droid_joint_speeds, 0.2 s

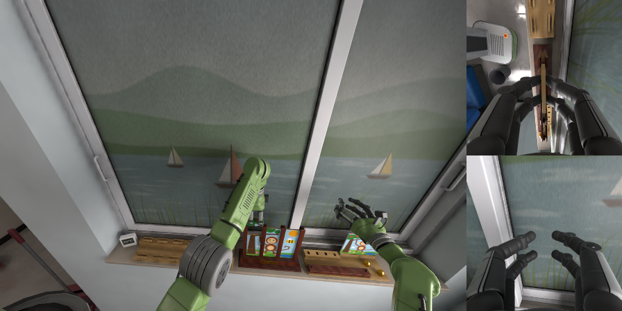R joints 23 -8 53 69 80 -55 49, 701 -275 1265, 94 33 0, 33 -94 0, 25, tips 19 -21 146, 18 20 146, -18 20 146, -18 -20 147. L joints -13 24 73 19 120 150 -38, 599 68 1183, 2 -4 -100, 99 17 2, 0, tips 19 6 147, 18 -9 147, -18 -8 146, -18 8 146. Torso joints 848. Base. Camera 122 25 1725, 86 25 -45, 28 -96 0

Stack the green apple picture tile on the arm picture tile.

[0.00, -0.01, 0.00, 0.01, -0.01, 0.00, 0.00, 0.81, 0.000, 0.000, 0.000, 0.000, 0.000, 0.000, 0.000, 0.000, 0.000, 0.000, 0.000, 0.000, -0.08, 0.09, -0.09, -0.09, -0.14, -0.04, 0.04, 1.00, 0.000, 0.000, 0.000, 0.000, 0.000, 0.000, 0.000, 0.000, 0.000, 0.000, 0.000, 0.000, 0.000, 0.000, 0.000, 0.00]
